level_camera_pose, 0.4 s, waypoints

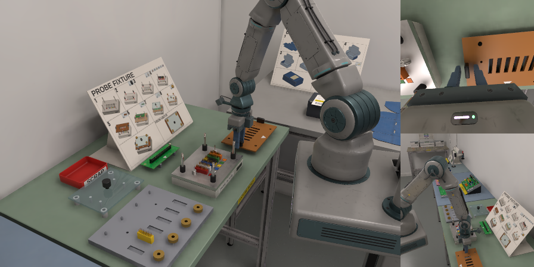R 142 691 1180, 0 100 0, 50 0 87, 30. Base. Camera 725, 0 48 88, 100 0 0
R536673545500600500550500587030 B500500500

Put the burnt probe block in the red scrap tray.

R536667545500600500549500587057
